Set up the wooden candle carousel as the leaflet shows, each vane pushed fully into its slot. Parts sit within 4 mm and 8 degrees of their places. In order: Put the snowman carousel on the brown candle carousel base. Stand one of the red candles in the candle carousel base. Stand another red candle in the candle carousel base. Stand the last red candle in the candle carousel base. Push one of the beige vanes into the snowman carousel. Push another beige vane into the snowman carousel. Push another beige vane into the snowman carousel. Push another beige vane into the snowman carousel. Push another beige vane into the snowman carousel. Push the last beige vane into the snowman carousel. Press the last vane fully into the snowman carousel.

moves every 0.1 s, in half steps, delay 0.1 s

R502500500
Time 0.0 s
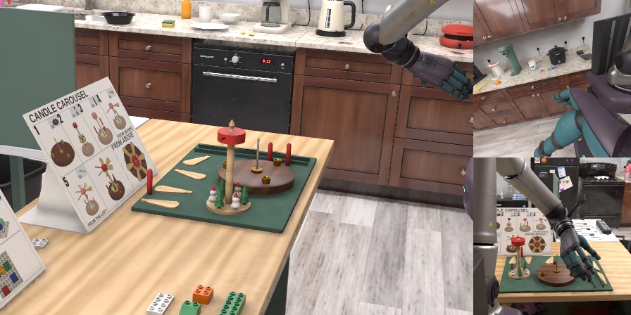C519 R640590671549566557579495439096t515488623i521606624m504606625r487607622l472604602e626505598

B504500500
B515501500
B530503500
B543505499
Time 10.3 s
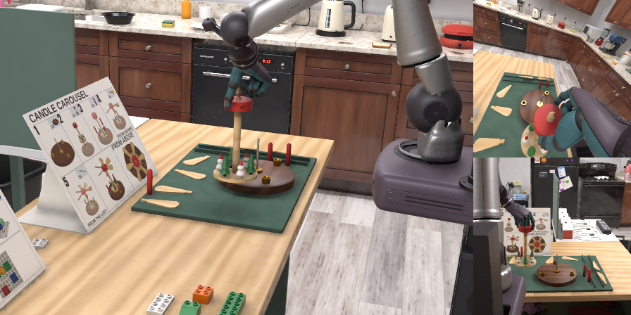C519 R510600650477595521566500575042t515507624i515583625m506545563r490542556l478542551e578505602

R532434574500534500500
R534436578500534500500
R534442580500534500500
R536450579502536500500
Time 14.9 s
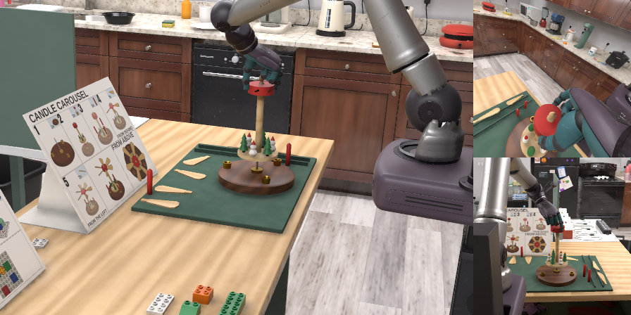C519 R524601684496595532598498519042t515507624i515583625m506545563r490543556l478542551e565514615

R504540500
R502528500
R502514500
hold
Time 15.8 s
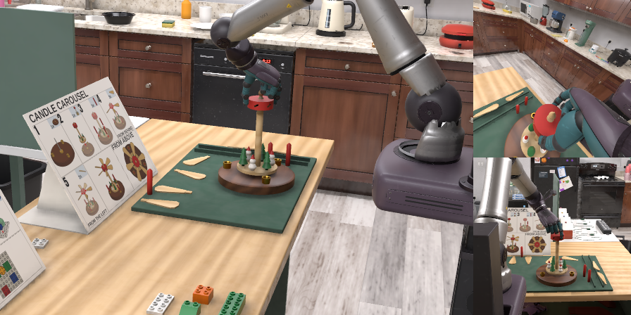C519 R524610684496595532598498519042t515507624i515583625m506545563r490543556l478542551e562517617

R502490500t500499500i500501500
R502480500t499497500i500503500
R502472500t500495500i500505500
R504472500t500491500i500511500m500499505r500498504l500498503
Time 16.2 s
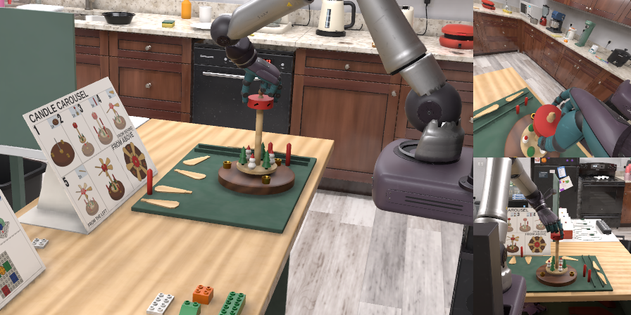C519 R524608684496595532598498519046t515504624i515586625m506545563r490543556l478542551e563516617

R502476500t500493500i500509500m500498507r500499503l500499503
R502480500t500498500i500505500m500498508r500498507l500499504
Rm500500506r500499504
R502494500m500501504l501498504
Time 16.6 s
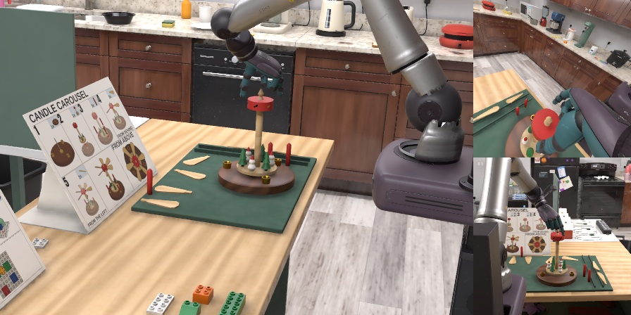C519 R524603684496595532598498519055t515498624i515595626m506543571r490541562l478541555e565515616

Rr500500502
Rr500500502l501499503
Rm500500501r500500502
R502496500t500506500i500495500r500499502l500500502
R502484500t500512500i500489500r500499502
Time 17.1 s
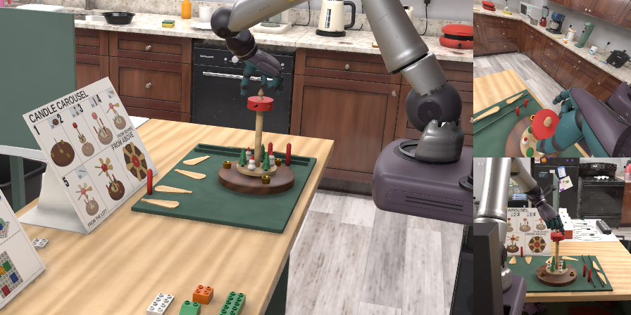C519 R524603684496595532598498519055t515499624i515595626m506544574r490541564l479539558e564515616

R500470498i500489500
R491456491498494498500t500511500i500489500
R474450480494488496500t500501500i500499500
R445456468492480499500t500508499i500492499m500500499r500500499l501500499
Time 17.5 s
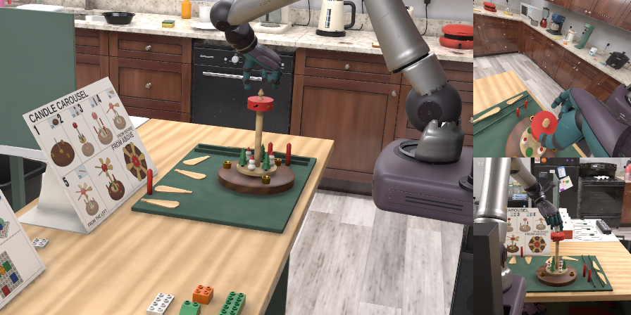C519 R523598683496595532598498521035t515512625i515581626m506544574r490540566l478539560e566514615

R421472458490472501500t500502500i500496500m500500501r500501500l501500500
R404498453490468505500t500503500m500500501e471516488
R396520454490466507500t500503500i500496500m500500501
R396538458493466509500t500511498i501488498m500500497r500500498l500500498
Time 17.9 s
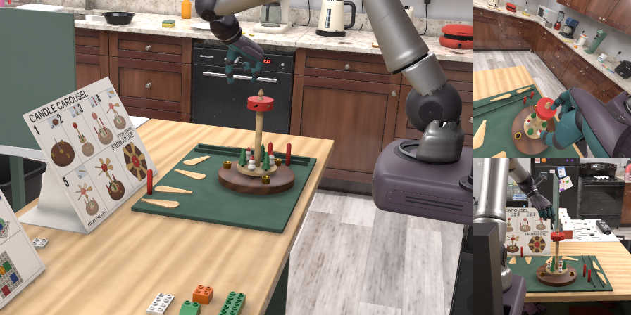C519 R509594676490596525593500537030t515515624i515577626m506543575r490541566l479539560e564515614

R399548462495468510500t500503500i500496500m500500499r500499500l499500500
R403558461497470510500t500498500i500504500l500500501
R407564463499470510500r500500501l500500501
R409568463501472508500m500500501
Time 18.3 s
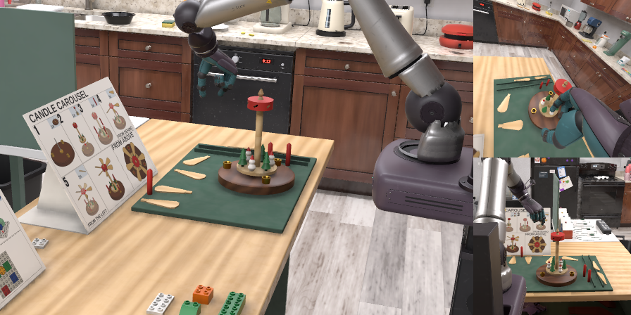C519 R490603669481596519584506554025t515519624i515574625m506543573r490540566l479539560e556520613

R409572465503472508500
R411576467502474506500
R413578467504476506500e441562484
R417582466506476504500
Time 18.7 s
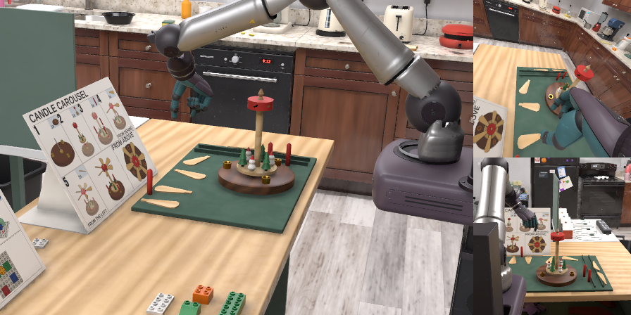C519 R473616662475595516574508567028t515517624i515577625m506543574r490540566l479539560e547529613

R421584466508476503500
R432584471510478499500
R442580474512480499500
R463572483510484497500
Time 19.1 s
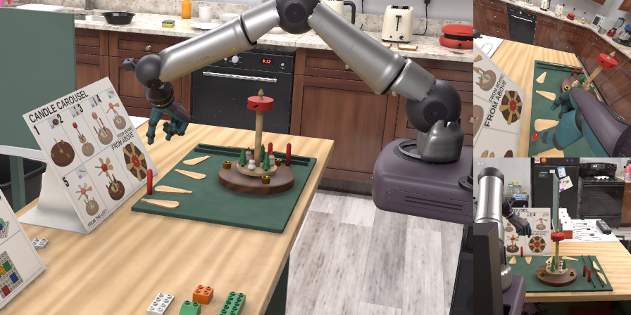C519 R459631657472595517564504577028t515517624i515577625m506543574r490540566l479539560e537541610

R481562489508488499500
R496546498504492500500
R500532500
R502516500
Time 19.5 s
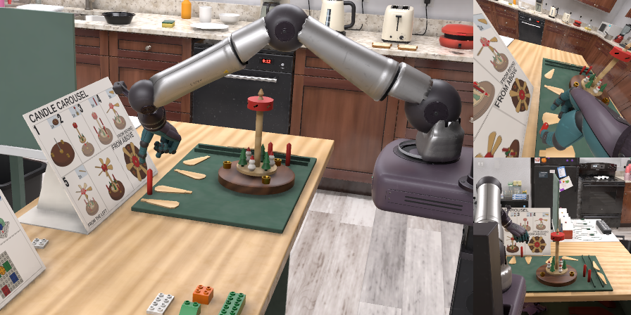C519 R455642655472594520558500581028t515517624i515577625m506543574r490540566l479539560e532550608

hold
hold
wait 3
R504498504
hold
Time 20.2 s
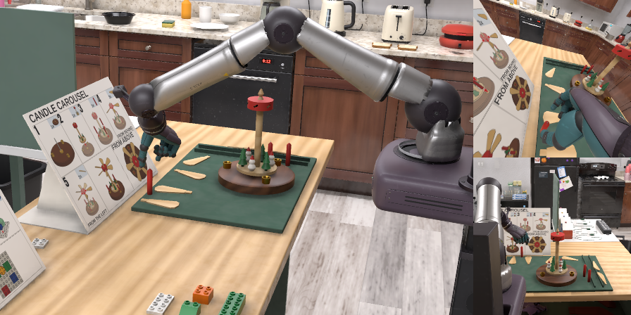C519 R455644655472594519558500582028t515517624i515577625m506543574r490540566l479539560e531551608

hold
hold
hold
R502512502t500505500i500496500
R500526502e491522493
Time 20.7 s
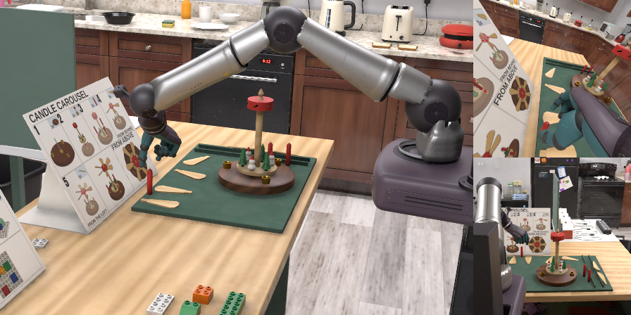C519 R455644655472594519558500582028t515517624i515577625m506543574r490540566l479539560e531551608

R500538502i500496500
R502538500t500504500i500496500
R504532500i500496500
R502522502t500503500i500496500
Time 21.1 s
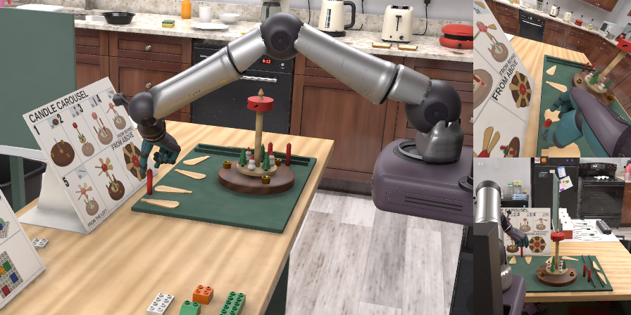C519 R455649655472594519558500582021t515522624i515572625m506543574r490540566l479539560e530555607

R502514502t500503500i500496500
Rt500503500i500496500
Rt500503500i500496500
Rt500503500i500496500
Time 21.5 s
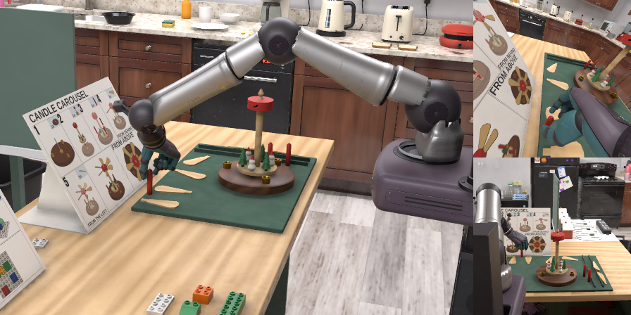C519 R455653655472594519558500582015t515526624i516568625m506543574r490540566l479539560e529557607

Rt500503500i500496500
Rt500503500i500496500
Rt499498500i500496500
Ri500496500
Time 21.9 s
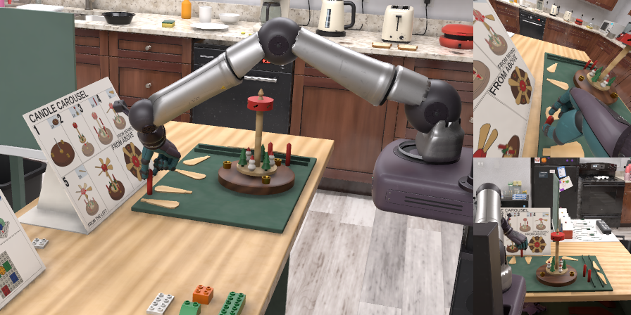C519 R455653655472594519558500582009t516529624i516563625m506543574r490540566l479539560e529557607

Ri500496500
Rt500499500i500496500
Ri500495500
Ri500495500
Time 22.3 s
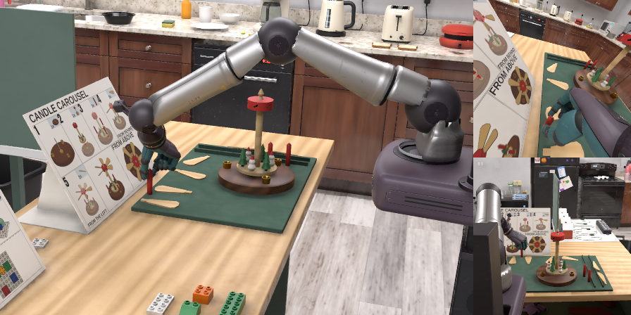C519 R455653655472594519558500582010t515526624i516558625m506543574r490540566l479539560e529557607

Ri501495500
Rt500501500i500496500
Rt501506499i501496498m500500499r500500499l500500499
Rt501511498i502492496m500500497r500500497l501500497
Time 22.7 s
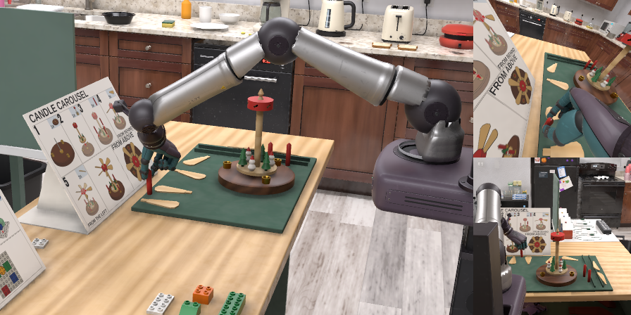C519 R455653655472594519558500582007t515526624i516553626m506543574r490540566l479539560e529557607

hold
Ri501492497m500500497r500500497
Rm500500497r500500497l501500497
Rt500506499i500493498m500500497
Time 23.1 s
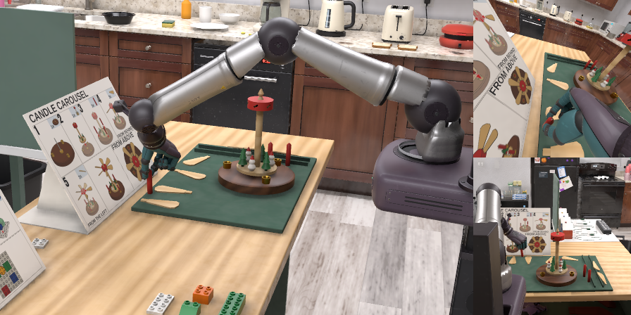C519 R455653655472594519558500582004t515529624i517553625m506543571r490540563l479539557e529557607

Rt500504499i501496499m500500497r500500497
Rt500503499m500500497r499501498l500501499
R504496502m500501499
R504482502r499501500l499501500
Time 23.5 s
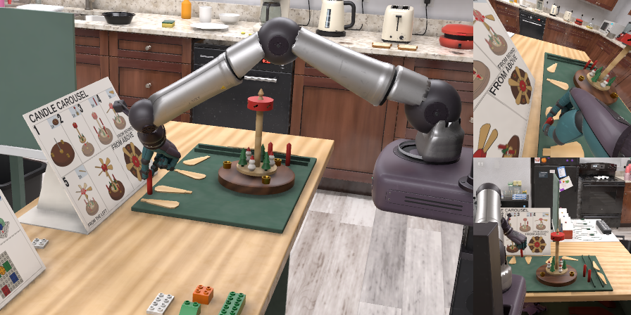C519 R455653655472594519558500582005t515529624i517553625m506544567r490540560l479539554e529557607

R504468502
R508454501500502502500
R520450502498502502500
R547448508498506504500
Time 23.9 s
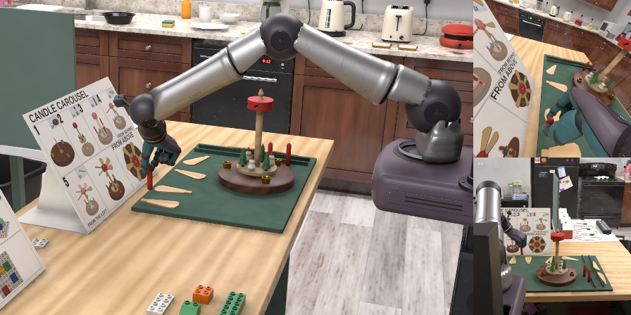C519 R455648655472594520558500581005t515528624i517553625m506544567r490541560l478540554e530554607

R575450512496508504500
R600454516496510502500e552412500
R616458519496512500500
R624464521498512498500
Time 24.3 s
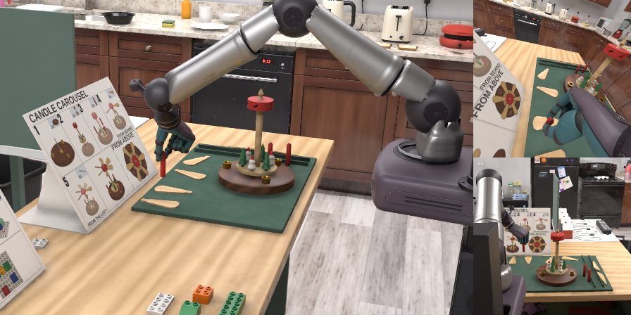C519 R466640657470593519561503579005t515528624i517553625m506544567r490541560l478540554e537541608

R626468522498514498500t500506499i500495498l501500500
R626472522498512496500i501494498
R628476520498512496500t501507499i501493498m500500499r500501499l501500499
R630480520500512496500t501508498m500500498r500501498l500501498e556446496
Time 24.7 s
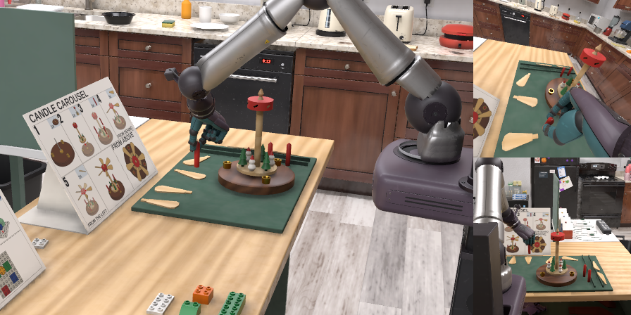C519 R488634660472594520567504574005t515529624i517553625m506544567r490541560l478540554e548527608

R630486518500514496500t501508498i501492497m500500497e554452492
R628494516500514496500t501509498i501491497m500500497r500501498l500501498
R625502514500512496500t501507498i501492497r500501498
R613510511502510498500t500505499i500495498m501500500r500501499l501500500
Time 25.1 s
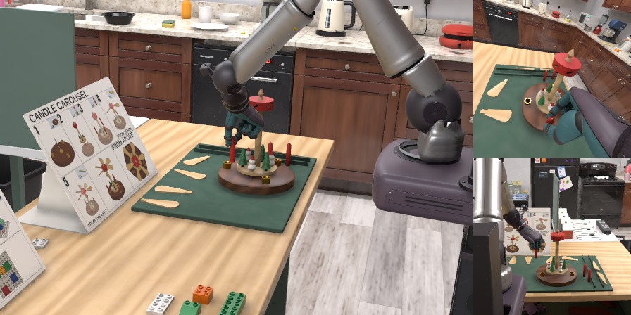C519 R510631663476595522573503569004t515529624i517553625m506545564r490542558l478541552e558517607

R599516508504510498500t500504499m500500502r500500501l501499501
R571528505504508500500i501496499m500500503r500499503l501499502
R544534503l500499502
R522536500502502500500
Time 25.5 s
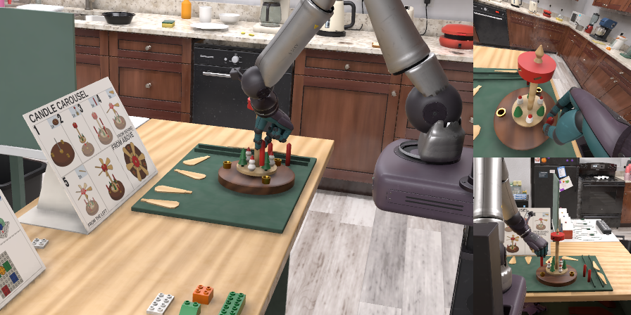C519 R528634665478594525577501564005t515529624i516553625m507544566r490542558l479541553e563514607

R512528499
R506518500m500499501r500500501l501500501
hold
hold
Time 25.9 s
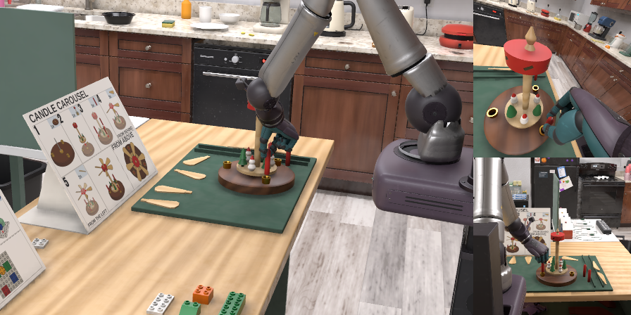C519 R530640665478594526577500564005t515529624i517553626m507544567r490541560l478540554e560516607

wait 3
R502500500
hold
hold
R500500500
R500502498
R500506498
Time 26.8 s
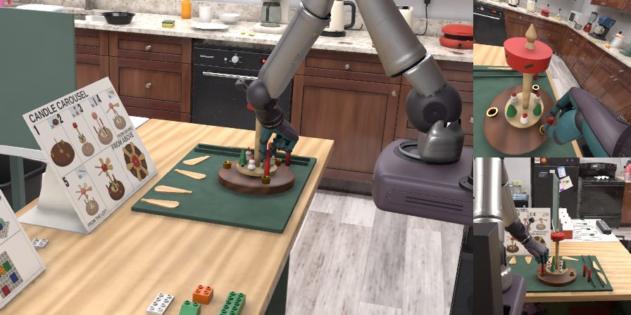C519 R530640665478594526577500564004t515529624i517553626m507544567r490541561l479540555e559517607

R502510498
R502512500
R502512500
R502512502
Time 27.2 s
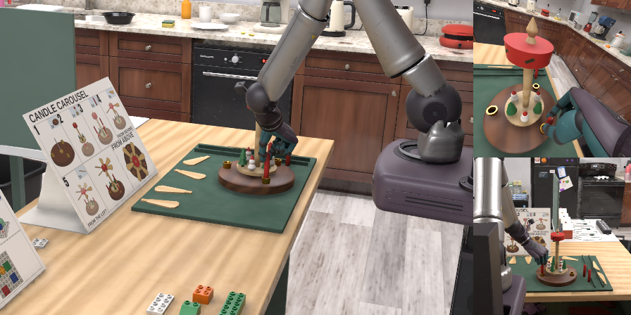C519 R530642665478594526577500564004t515529624i517553626m507544567r490541561l479540555e558518607

R502514500
R504514500
R504514500
R504510500
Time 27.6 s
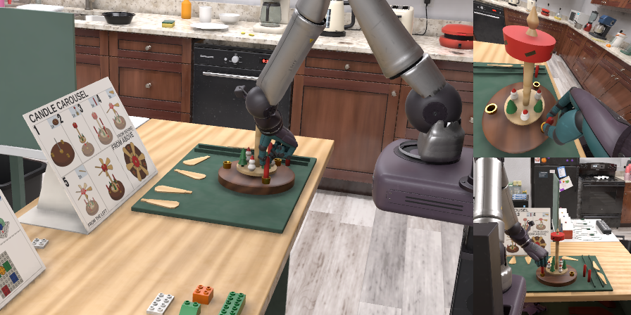C519 R530645665478594526577500564004t515529624i517553626m507544567r490541561l479540555e556519607

R502506500e492506495
hold
hold
hold
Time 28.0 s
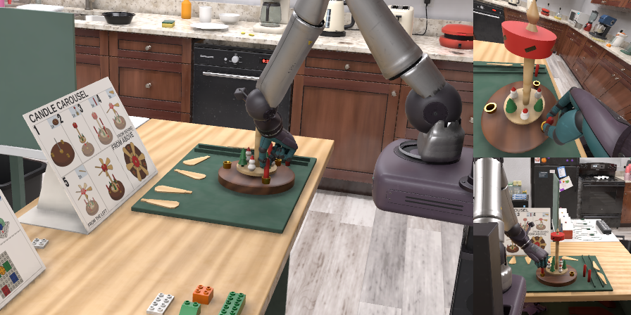C519 R530646665478594526577500564004t515529624i517553626m507544567r490541561l479540555e555520607

hold
Rt500502500i500498500
Rt500499500i500501500
R502498500t500497500i500503500
R502484500t500495500i500505500
R504468502t500486500i498523500m500500503r500500502l500500502
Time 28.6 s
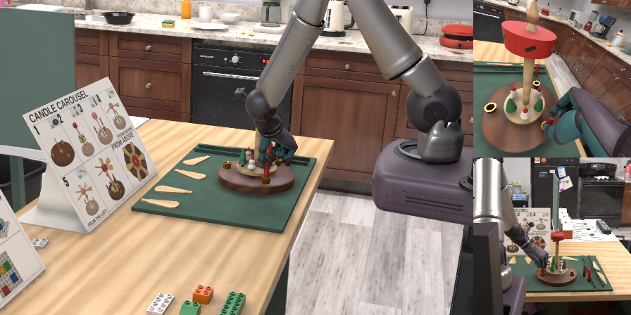C519 R530646665478594526577500564006t515528624i517554626m507544567r490541561l479540555e555520607

R509450507498496504500t500486500i499522499m500500505r500499503l500499503
R515440515495492508500t500493500i499516499m500500505r500498503
R531438536494488506500r500499503l500499503
R549444560496484502500t500502500m500500502
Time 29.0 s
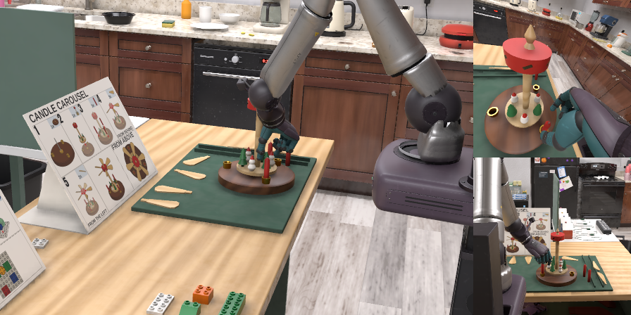C519 R531639666476594524576503565030t515515624i516576625m507543572r490540563l479539557e562515607

R561456584498480496500r500500502
R562468598499478492500r500500501
R558480608501478490500
R553490612501478488500e505506538
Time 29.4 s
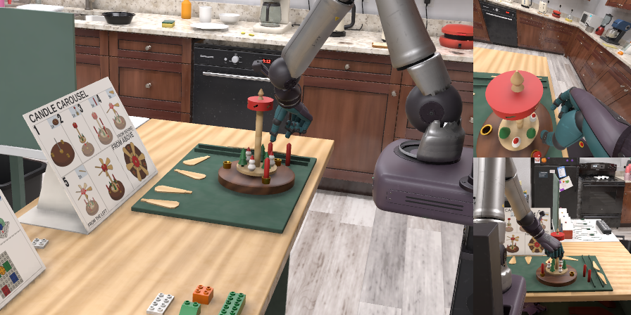C519 R540630678474595519568504573029t515516624i515577625m507543574r490540566l478539559e573509611

R545500617499476488500e494516549
R535508620499474488500
R525518618497472488500
R515528615497472488500
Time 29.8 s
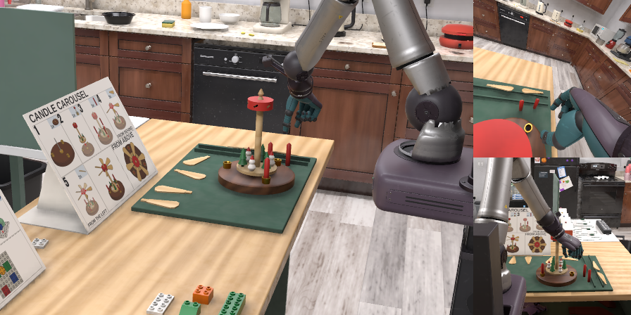C519 R548630698479596515557499582029t515516624i515577625m507543574r490540566l478539559e573511619

R506536600495472490500
R498542580493472492500
R496542550496478496500
R496542524498484498500
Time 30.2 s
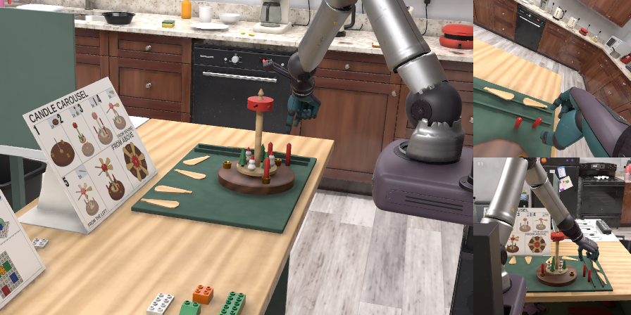C519 R549636716483598509542499591029t515516624i515577625m507543574r490540566l478539559e572518634

R496534506
R498526500
R500514498500500500500
hold
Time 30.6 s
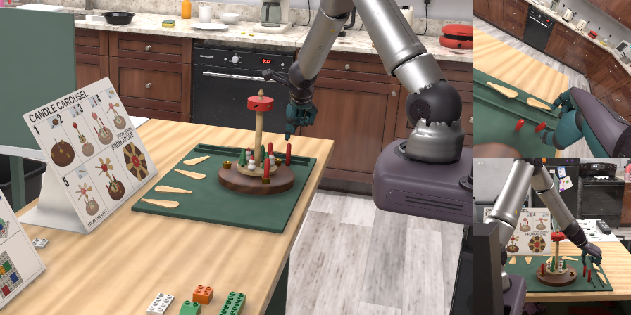C519 R549643720484598506535500594029t515516624i515577625m507543574r490540566l478539559e569523638

hold
R502500500
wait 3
R502498498
hold
R502498496
hold
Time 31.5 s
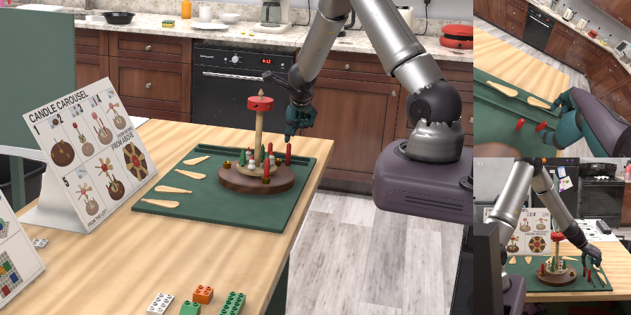C519 R549644720484598506535500594029t515516624i515577625m507543574r490540566l478539559e568523639

hold
hold
R500512496t500505500i500495500
R500524496
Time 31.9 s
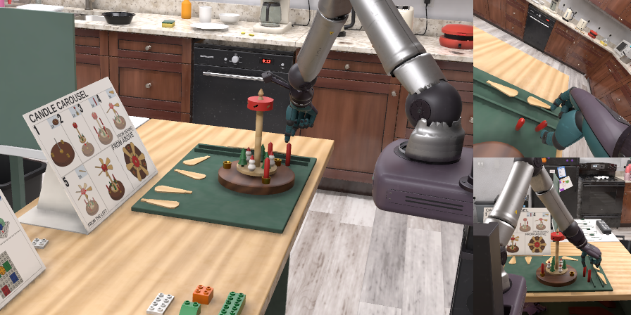C519 R549644719484598506535500594027t515517624i515576625m507543574r490540566l478539559e568523638

R500536496t500505500e458530497
R500538498t500504500i500495500
R500532498t500504500
R502524498t500504500i500495500
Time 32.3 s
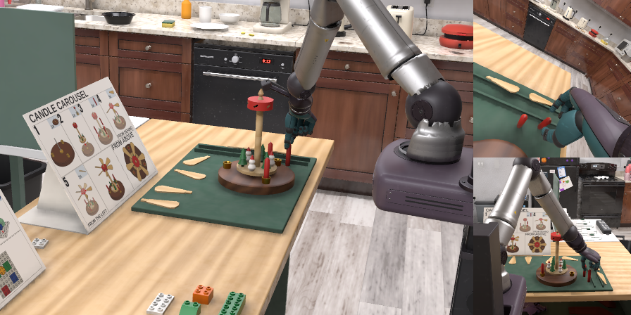C519 R548650719484598506535500594019t515522624i515570625m507543574r490540566l478539559e562527638

Rt500504500i500495500
Rt500504500i500495500
Rt500504500i500495500
R502500500t500504500i500495500
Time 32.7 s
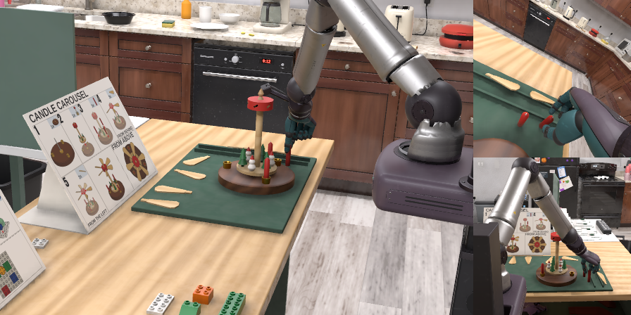C519 R549652719484598506535500594012t515527624i516565625m507543574r490540566l478539559e559530638

Rt500504500i500495500
Rt499504500i500495500
Rt499504500i500495500
Rt500505500i501495500
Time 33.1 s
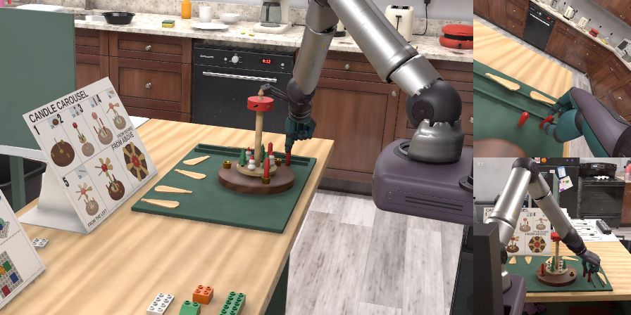C519 R549652719484598506535500594005t515532624i516559626m507543574r490540566l478539559e559530638

Rt500502499i500498499
Rt501506498i501494498m500500499r500500499l501500499
Rt501509497i501491496m500500497r500500497l501500497
hold
